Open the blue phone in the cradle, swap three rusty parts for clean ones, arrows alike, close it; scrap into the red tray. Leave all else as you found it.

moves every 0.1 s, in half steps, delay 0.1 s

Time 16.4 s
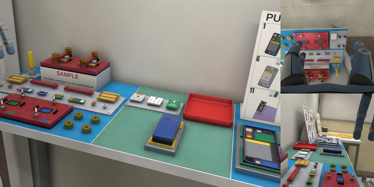C524 R403552427500600500405500531126t518426647i518574647m482574647r482426647e431443349

hold
R512502497t500504500i500496500m500496500r500504500
R532504494t500507500i500493500m500493500r500507500
R561506488t500510500i500490500m500490500r500510500
R585510483t500510500i500490500m500490500r500510500
R601510480t500509500i500490500m500490500r500510500
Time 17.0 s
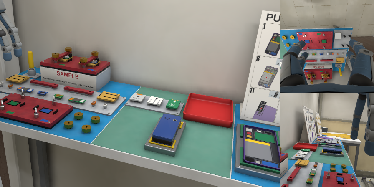C524 R414553425500600500405499531110t518437647i518563647m482563647r482437647e435442346

R609512481t500507500i500490500m500490500r500510500
R611512479t500505500i500489500m500489500r500511500
R610514479t500505500i500489500m500489500r500511500
R610514479t500506500i500489500m500489500r500511500
R610516479t500507500i500489500m500489500r500511500
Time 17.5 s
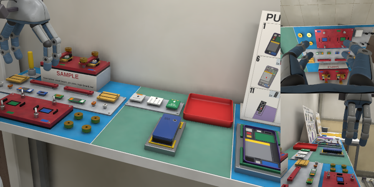C524 R441556420499600500405499531085t518447647i518547647m482547647r482453647e443440342

R610516479t500508500i500489500m500489500r500511500
R610516479t500508500i500489500m500489500r500511500
R610516479t500509500i500495500m500495500r500505500
R610518479t500509500i500496500m500496500r500504500
R610518479t500509500
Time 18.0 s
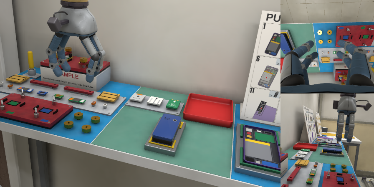C524 R470560415499600500405499531060t518460647i518535647m482535647r482465647e451440342

R610518479t500505500
R608520479t500501499i500498499m500498499r500503499
R607524480t500507498i500488497m500488497r500512497
R607524480t500502500i500499500m500499500r500500499
R607528480i500502501m500502501r500497501
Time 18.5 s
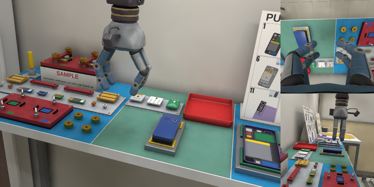C524 R495565410499600500405499531045t518468646i518529645m482529645r482472645e460442345

R606532478i500506501
R603538480m500503500
R585540483
R559544490
R532538494
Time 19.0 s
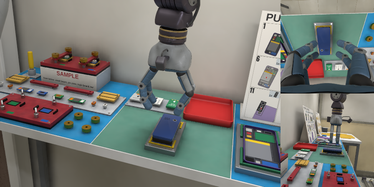C524 R520575406499600500405499531051t518467647i518534646m482533647r482466647e476449352

R514528497
R502514498
R498510500
hold
hold
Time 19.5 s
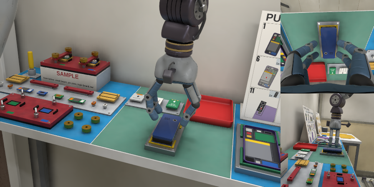C524 R522580405500600500405500531051t518467647i518534646m482533646r482466647e479451354

hold
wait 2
R496508504
R494516506
R494524506
R498524502
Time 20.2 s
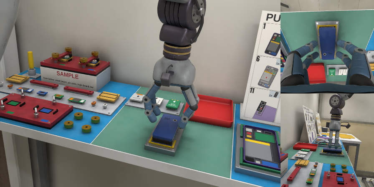C524 R521582406500600500405500531051t518467647i518534646m482533646r482466647e479452355

R500522500
R500516500
R500510500
R500508500
hold
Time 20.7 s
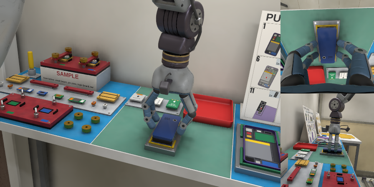C524 R521586406500600500405500531051t518467647i518534646m482533646r482466647e481453357

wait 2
Rt500502500i500498500m500498500r500502500
Rt500505500i500495500m500495500r500506500
Rt500505500
Rt500506500i500495500m500495500r500506500
Rt500508498i500489498m500489498r500512497
Rt500525491i500465487m500465487r500535486
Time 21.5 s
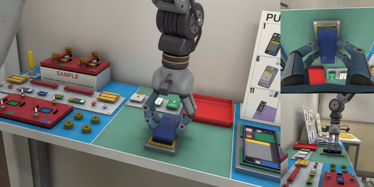C524 R521587406500600500405500531044t518471647i518530647m482530647r482471647e481453358

Rt500539481i500448470m500448470r500552469
Rt500542477i500444464m500444464r500556463
hold
R500496500
R498492500t500540478r500554464
R500492500r500554465
R500492500
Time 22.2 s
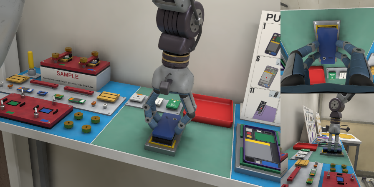C524 R521586406500600500405500531041t518473646i518530646m482529646r482473646e481453357

R500492500
R500490500
R500490500
R500492500
hold
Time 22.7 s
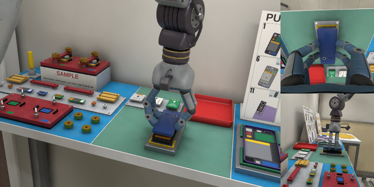C524 R521584406500600500405500531041t518473646i518530646m482529646r482473646e480452356

hold
hold
R516496495t500535483i500450472m500450472r500549472
R535494490t500529488i500457480m500457480r500542480
R557494481t500525490i500461484m500462484r500537484
R574500474t500523492i500465486m500465486r500534486
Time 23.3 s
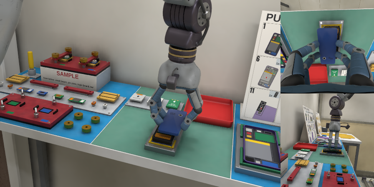C524 R527582404500600500405500531041t518473646i518530646m482530646r482472646e482453355

R584512471t500521493i500468488m500468488r500531488
R578526473t500520493i500470489m500470489r500529489
R553538481t500519494i500471490m500471490r500528490
R529542490i500472490m500472490r500527490
R510536497t500518495i500473491m500473491r500527491
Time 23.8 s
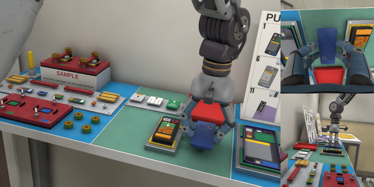C524 R543588399500600500405499531042t518472646i518530646m482529646r482472646e492457355

R504524500r500526491
R500514500i500474491m500474491
R498508500500498500500
Rt500518495r500525492
Ri500475492m500475492
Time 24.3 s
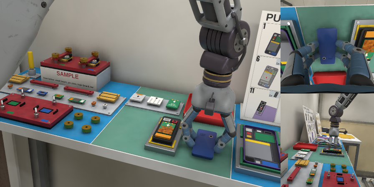C524 R543593399500600500405500530042t518471646i518529646m482529646r482471646e495460357

R500502500
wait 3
Rt500509498i500487497m500487497r500513497
Rt500501500i500499500m500499500r500501500
Rt500499500i500501500m500501500r500499500
hold
Rt500499500i500501500r500499500
Rm500501500
Rt500498500i500502500m500502500r500498500
Ri500502500r500498500
Ri500503500m500502500r500497500
R500500500m500502500
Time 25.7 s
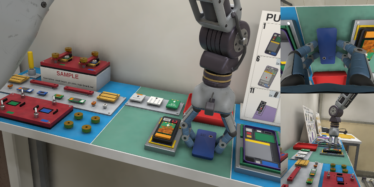C524 R543593399500600500405500530049t518467647i518532646m482532646r482469646e495460357

R500498500
R500492500i500501500
R500488500i500499500m500499500
R500488500m500499500
R496482502
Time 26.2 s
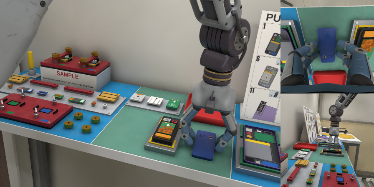C524 R543591399500600500405500530051t518467647i518534646m482534646r482467646e495460356

R490466503
R472456506
R445460513
R423474517
R415488521500502500500
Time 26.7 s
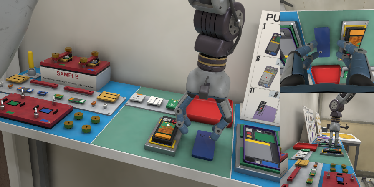C524 R535583401500600500405500530050t518467647i518533646m482533646r482466646e485453354

R423502519
R441508514
R463514508
R482516503
R496514502
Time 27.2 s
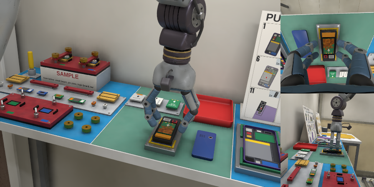C524 R520584404500600500405500531050t518467647i518533646m482533646r482466646e479452355

R500510500
hold
R500504500
hold
hold
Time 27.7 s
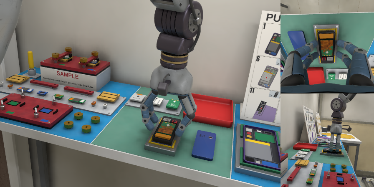C524 R520586404500600500405500531050t518467647i518533646m482533646r482466646e480452356

hold
Rt500504500i500497500m500497500r500503500
Rt500505500i500495500m500495500r500505500
Rt500505500
Rt500505500i500495500m500496500r500505500
Rt500505500i500495500m500496500r500504500
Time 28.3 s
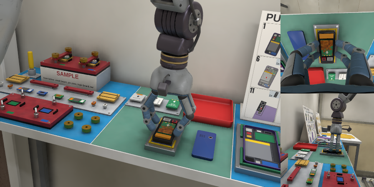C524 R520586404500600500405500531040t518473647i518529646m482529646r482471646e480452356

Rt500505500i500495500m500496500r500504500
Rt500505500i500495500m500496500r500504500
Rt500501500i500495500m500496500r500504500
Ri500496500m500496500r500504500
R500500500i500501500m500496500r500504500
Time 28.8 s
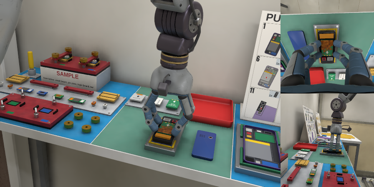C524 R520586404500600500405500531032t518476647i518524647m482522646r482477647e480452356

Ri500501500m500496500r500499500
Rt500502500i500498500m500499500r500501500
Rt500508497i500490497m500492497r500509497
hold
Rt500507498m500492498r500509498
Ri500494499
Rt500503500i500494499m500494499r500507499
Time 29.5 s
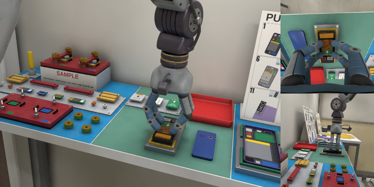C524 R520585404500600500405500531019t518483645i518518645m482518645r482481645e480452356

Rt500503499i500492498m500492498r500508498
Rt500504499i500491497m500491497r500510497
R500504500i500490496m500490496r500511496
R500500500t500505498i500488496m500488496r500512496
R500496500t500506497i500487495m500487495r500514495
R500488500t500507497i500486495m500486495r500515495
R511482513t500509497i500485494m500485494r500517494
R530480538t500509496i500484493m500484493r500518493
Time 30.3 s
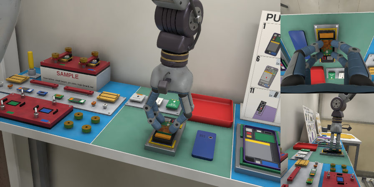C524 R520584404500600500405500531018t518483645i518517645m482517645r482481646e479452355

R550486563500498500500t500510496i500483493m500482493r500519492
R561494578t500511495i500481492m500481492r500521491
R567500586500498500500t500512495i500480491m500480491r500522491
R569500588500498500500
R569500588
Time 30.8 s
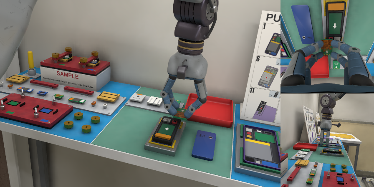C524 R532581420500600500405500530018t518483645i518517645m482517645r482480646e486459363

R569500586500496498500
R569502586
R569502586
R563512582502498500500
R554526571
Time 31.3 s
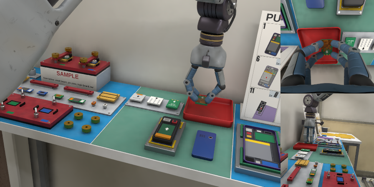C524 R549581442500600499404500528018t518483645i518517645m482517645r482480646e496475377

R539536548
R519534523
R506526506
R500520500
R500516500
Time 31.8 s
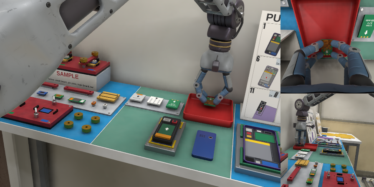C524 R557588453500600500404500527018t518483645i518517645m482517645r482480646e503490385

R500510500
R500506500
hold
hold
hold
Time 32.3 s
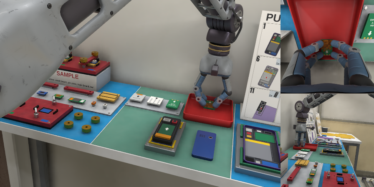C524 R557591453500600501404500527018t518483645i518517645m482517645r482480646e503490385

R500500500t500506497i500488495m500488495r500514494
R500498500t500493500i500504500m500504500r500498499
R500494500t500484501i500515501m500515501r500487500
R500484500t500483502i500518502m500518502r500485501
R498472496t500489501i500514501m500514501r500487501
R481462477m500506500r500495500
R465460456i500501500r500499500
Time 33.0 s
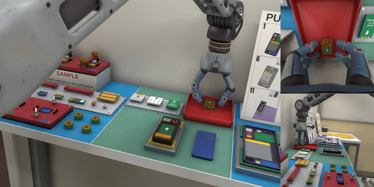C524 R557588452500600500404500527049t518467646i518532647m482532647r482468646e502489384

R446470435500502500500
R439488422
R433496416498502500500
R433500418498502500500
R433500418
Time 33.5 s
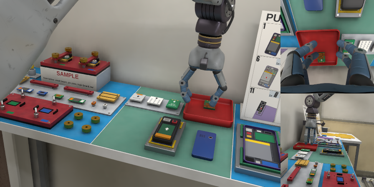C524 R543582434501600500404500528051t518466646i518533647m482534646r482467646e491467371

R433500416500502502500
R435500416
R435500420500502502500
R440506426498502500500
R450514437498502500500
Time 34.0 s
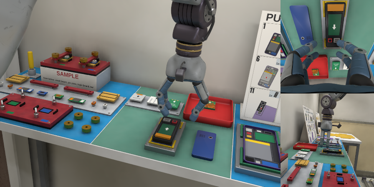C524 R526582413500600501405500530051t518466646i518533647m482534646r482467646e482454359

R468520462
R489520485
R500518500
R500516500
R500512502
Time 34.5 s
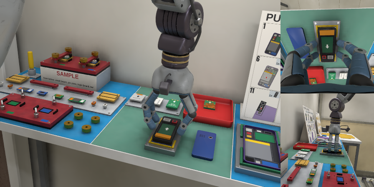C524 R521587406500600500405500530051t518466646i518533647m482534646r482467646e481454358

R500510500
hold
hold
hold
Rt500503500i500497500m500497500r500503500
Rt500504500i500495500m500495500r500505500
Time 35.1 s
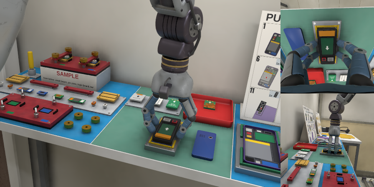C524 R521589406500600500405500530051t518466646i518533647m482534646r482467646e482454359

Rt500504500i500495500
Rt500504500i500499500m500495500r500504500
Rt500507499i500488498m500489498r500511498
Rt500524492i500465486m500465487r500534487
Rt500538482i500447470m500448470r500552471
Rt500541478i500444463m500444463r500555464
R500498500i500445465m500445465r500555465
R500494500t500540479
R500492500m500445465
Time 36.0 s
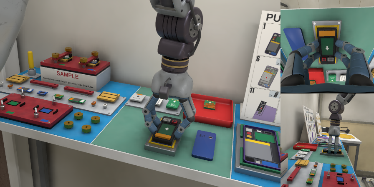C524 R521589406500600500405500530041t519472646i518529646m482529646r482472646e482454359

R500488502i500445464
R500492502
R500490500
R500492500
R500492500
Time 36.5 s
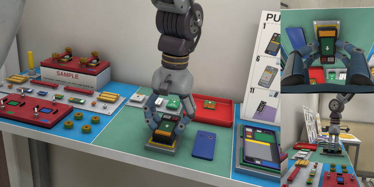C524 R521586406500600500405500530041t519472645i518529646m482529646r482472646e481453357

R500494500
hold
hold
hold
R478498507t500534484i500450472m500450472r500548473
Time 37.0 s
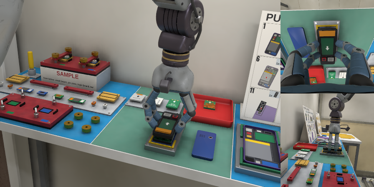C524 R521585406500600500405500530041t519472645i518529646m482529646r482472646e480453357

R453496515t500528489i500457480m500457480r500541481
R422496525t500525491i500462484m500462484r500537484
R408504532t500522492i500465486m500466486r500533487
R414522529t500520494i500468488m500468488r500531489
R439536520t500519494i500470489m500470489r500529490
